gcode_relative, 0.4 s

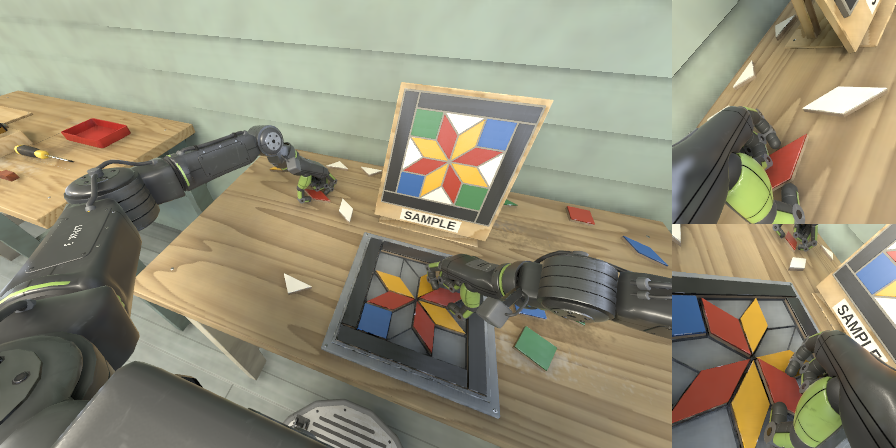R 383 -92 13, -8 9 -99, 73 69 1, 19, tips 17 23 107, 17 69 108, 7 45 62, -10 43 56, -22 42 51. L 595 255 -3, -8 -9 -99, -79 61 0, 27, tips 16 -18 107, 16 -76 108, 6 -44 74, -10 -40 66, -21 -39 60. Base. Camera 97 26 475, 64 23 -73, 33 -94 0

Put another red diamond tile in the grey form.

T1 G91 G1 X0.2 Y0.1 Z0.9 A0.0 B0.0 C0.0 S24.3
T1 M100 (thumb) 0.0 -9.0 2.1
T1 M100 (index) -0.2 9.4 2.1
T2 G91 G1 X-0.3 Y1.0 Z3.3 A0.0 B0.0 C0.0 S17.6
T2 M100 (thumb) 1.7 -5.5 -0.6
T2 M100 (index) 1.3 9.1 0.5
